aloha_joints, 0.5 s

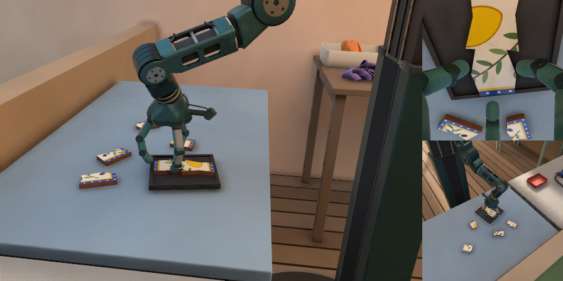R joints -20 18 52 -27 -97 -40, 412 70 39, 6 2 -100, 42 91 4, 65, tips 0 -41 153, 35 20 152, -36 21 152. Torso joints 835. Base. Camera 229 915 452, 9 -92 -39, -99 -11 3
[-0.356, 0.314, 0.905, -0.474, -1.684, -0.704, 0.44, 0.000, -0.041, 0.153, 0.035, 0.020, 0.152, -0.036, 0.021, 0.152, 0.835, 0.000, 0.000, 0.000]

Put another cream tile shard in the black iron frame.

[-0.357, 0.268, 1.088, -0.485, -1.808, -0.768, 0.44, 0.000, -0.041, 0.153, 0.035, 0.021, 0.152, -0.036, 0.020, 0.152, 0.835, 0.000, 0.000, 0.000]
